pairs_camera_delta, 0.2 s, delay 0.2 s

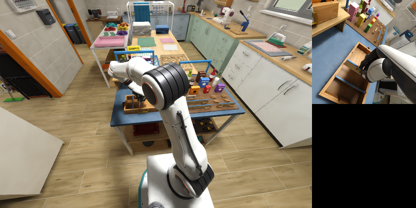R -126 -40 812, -15 64 75, 98 0 19, 0, tips 21 56 176, 34 76 177, 9 76 178, -14 61 79, -31 60 72. Base. Camera 686, 0 -65 -76

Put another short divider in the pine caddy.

position x=-2 y=+1 z=+2 rotation rx=-0.1 ry=+4.4 rz=-3.7 grip=+1 thumb thumb_x=+5 thumb_y=+38 thumb_z=-18 index index_x=-4 index_y=-18 index_z=-8 middle middle_x=-2 middle_y=-20 middle_z=-11 ring ring_x=+0 ring_y=+0 ring_z=+0 little little_x=+1 little_y=+0 little_z=+0 | base forward=+0 left=+0 turn_left=+0.0
